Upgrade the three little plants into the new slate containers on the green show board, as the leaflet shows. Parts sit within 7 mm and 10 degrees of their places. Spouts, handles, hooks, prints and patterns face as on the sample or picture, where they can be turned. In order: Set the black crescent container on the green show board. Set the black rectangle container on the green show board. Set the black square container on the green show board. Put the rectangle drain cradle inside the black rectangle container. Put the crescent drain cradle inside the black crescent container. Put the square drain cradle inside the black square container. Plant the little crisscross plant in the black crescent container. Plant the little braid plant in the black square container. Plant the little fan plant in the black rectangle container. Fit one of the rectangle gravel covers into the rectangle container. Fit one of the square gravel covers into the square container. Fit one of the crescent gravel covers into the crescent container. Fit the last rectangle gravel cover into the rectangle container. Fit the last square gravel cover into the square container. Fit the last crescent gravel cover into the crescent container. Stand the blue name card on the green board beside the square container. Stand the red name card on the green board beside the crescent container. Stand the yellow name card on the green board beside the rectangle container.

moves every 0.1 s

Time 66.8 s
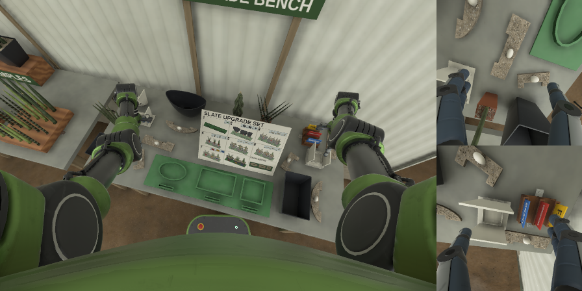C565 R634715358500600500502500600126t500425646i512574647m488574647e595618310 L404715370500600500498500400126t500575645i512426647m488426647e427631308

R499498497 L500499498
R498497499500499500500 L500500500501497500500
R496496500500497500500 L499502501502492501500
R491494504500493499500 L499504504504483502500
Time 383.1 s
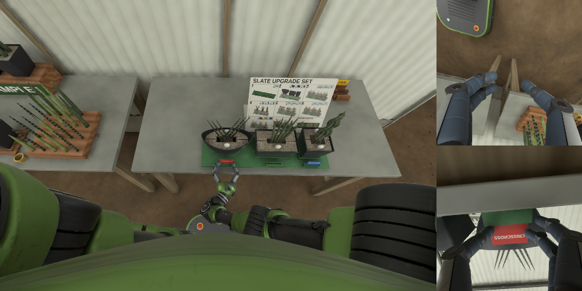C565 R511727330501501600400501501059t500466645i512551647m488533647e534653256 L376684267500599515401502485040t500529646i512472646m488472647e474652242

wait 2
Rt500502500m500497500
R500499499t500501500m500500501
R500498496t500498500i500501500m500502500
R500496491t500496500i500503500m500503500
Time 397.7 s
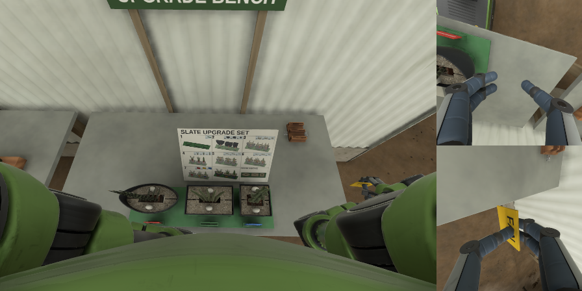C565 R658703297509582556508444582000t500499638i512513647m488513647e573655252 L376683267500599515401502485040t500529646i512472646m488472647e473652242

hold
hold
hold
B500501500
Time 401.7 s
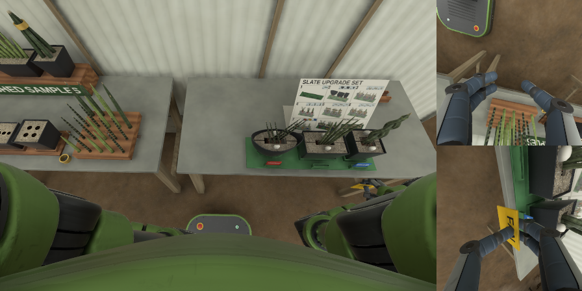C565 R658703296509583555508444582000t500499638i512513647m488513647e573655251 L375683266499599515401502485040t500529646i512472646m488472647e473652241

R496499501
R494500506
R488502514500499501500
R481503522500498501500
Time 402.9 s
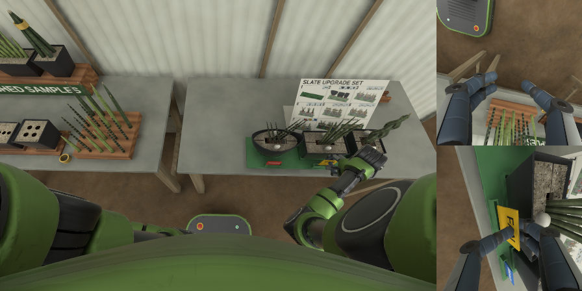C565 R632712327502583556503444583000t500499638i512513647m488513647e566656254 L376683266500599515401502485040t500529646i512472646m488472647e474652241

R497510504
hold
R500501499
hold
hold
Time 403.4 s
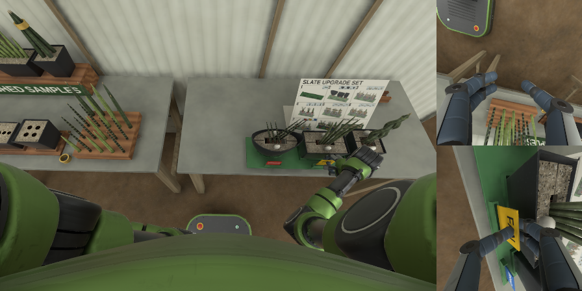C565 R632714328502583556503444583000t500499638i512513647m488513647e566656255 L376683266500599515401502485040t500529646i512472646m488472647e474652241

hold
hold
R501499500
hold
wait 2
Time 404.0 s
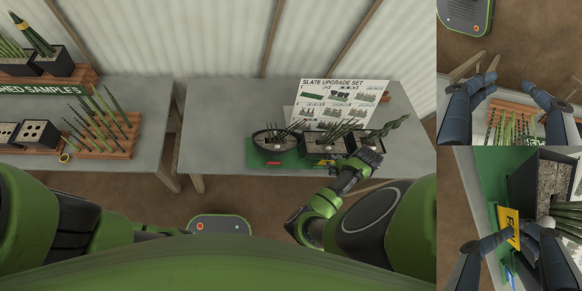C565 R632714328502583556503444583000t500499638i512513647m488513647e566656255 L376683266500599515401502485040t500529646i512472646m488472647e474652241

hold
R499501499500499500500
R499504499501499500500
R500509500
R500512500502499501500
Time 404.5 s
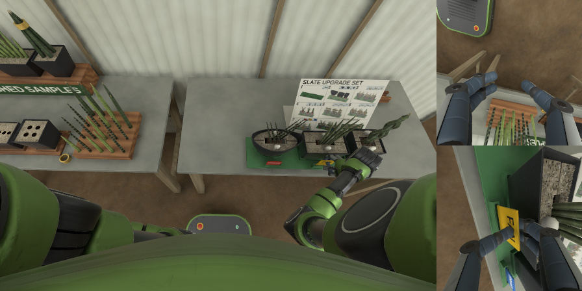C565 R632715328501582557502443582000t500499638i512513647m488513647e566656255 L376683266500599515401502485040t500529646i512472646m488472647e474652241

R500514500
R499514499
R499513499
R499511499
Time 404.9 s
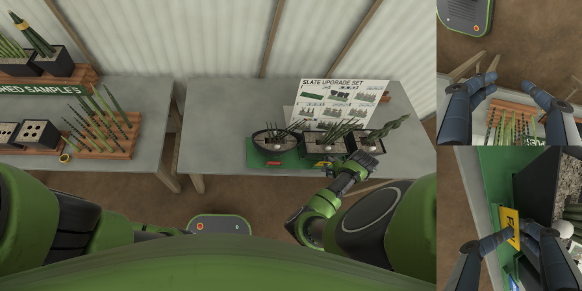C565 R632721328500582558502442582000t500499638i512513647m488513647e567656255 L376683266500599515401502485040t500529646i512472646m488472647e474652241

R500508499
R500505500
R500503499
R499501499
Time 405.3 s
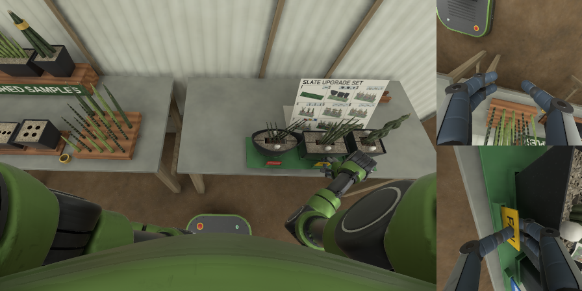C565 R632723328500582558502442582000t500499638i512513647m488513647e567655255 L376683266500599515401502485040t500529646i512472646m488472647e474652241

hold
hold
Rt500501500i500500499m500500499
R500498499t500501500i500499500m500499500
R500495499t500499500i500501500m500501500
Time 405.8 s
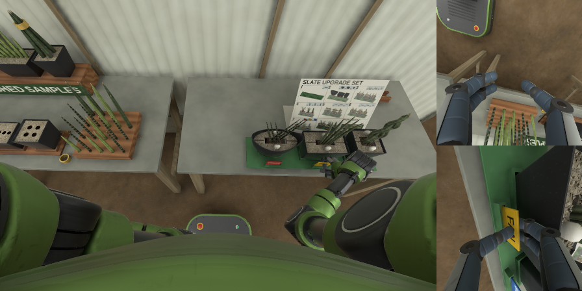C565 R632723328500582558502442582000t500499638i512514647m488514647e567655255 L376683266500599515401502485040t500529646i512472646m488472647e474652241

R500491498t500497500i500503500m500503500
R499483496t500496501i500504500m500504500
R499474492t500491503i500506500m500506500
R499466477t500489505i500504500m500504500
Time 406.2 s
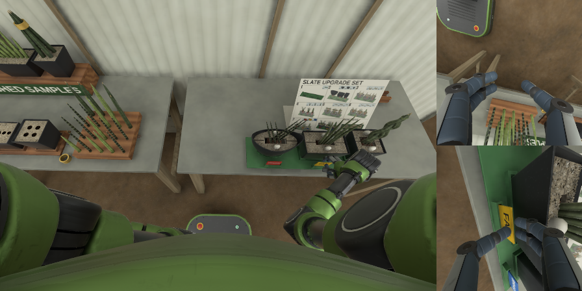C565 R632717327500582558502442582009t500492640i512519647m488519647e566656254 L376683266500599515401502485040t500529646i512472646m488472647e474652241

R499463461t500488505
R498466451t500490504
R498470453
R498478463t500496502
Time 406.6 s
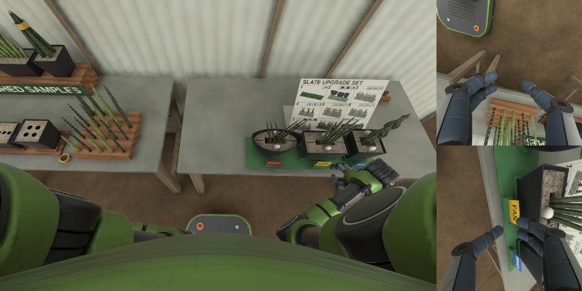C565 R632705312500582558502442582022t500481644i512520647m488520647e560657249 L376683267500599515401502485040t500529646i512472646m488472647e474652242

R499485476
R499492487
hold
hold
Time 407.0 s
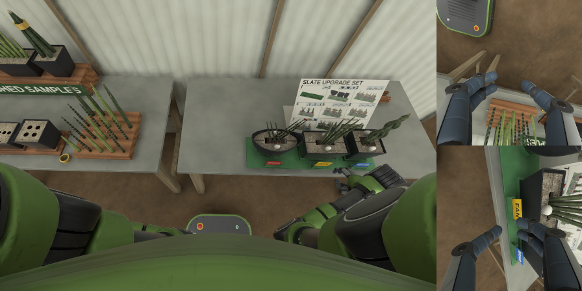C565 R631703307500582558502442582024t500479646i512520647m488520647e558657247 L376683266500599515401502485040t500529646i512472646m488472647e474652241

hold
hold
hold
hold
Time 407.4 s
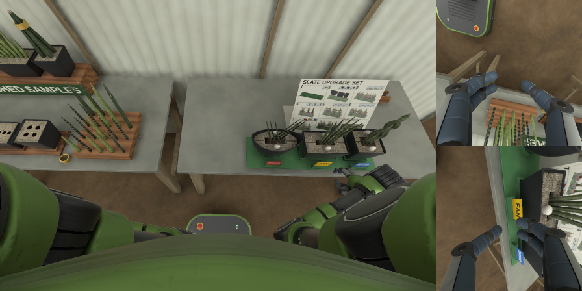C565 R631703307500582558502442582024t500479646i512520647m488520647e558657247 L376683266500599515401502485040t500529646i512472646m488472647e474652242

hold
hold
hold
hold
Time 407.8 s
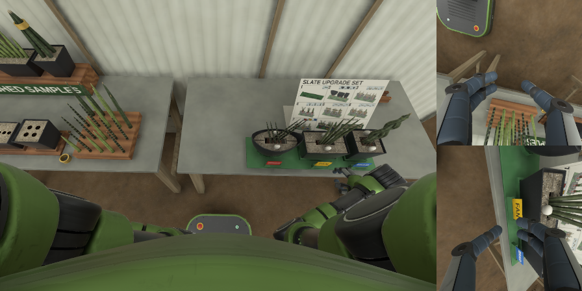C565 R631703307500582558502442582024t500479646i512520647m488520647e558657247 L376683266500599515401502485040t500529646i512472646m488472647e474652241

hold
hold
hold
hold
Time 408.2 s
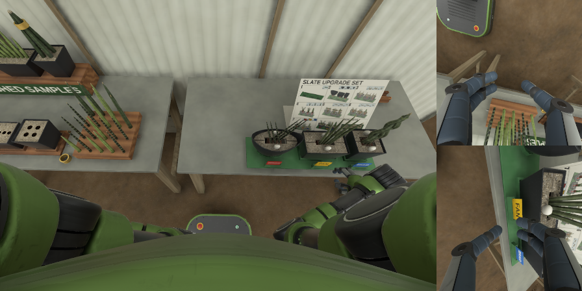C565 R631703307500582558502442582024t500479646i512520647m488520647e558657247 L376683266500599515401502485040t500529646i512472646m488472647e474652241

hold
hold
hold
hold
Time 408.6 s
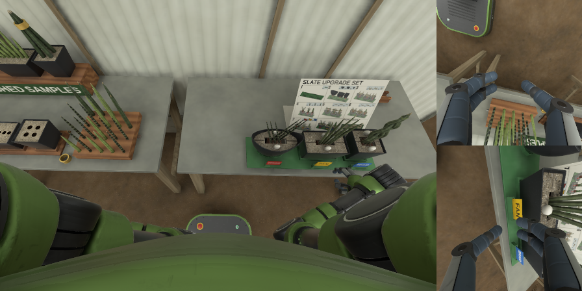C565 R631703307500582558502442582024t500479646i512520647m488520647e558657247 L376683266500599515401502485040t500529646i512472646m488472647e474652241

done
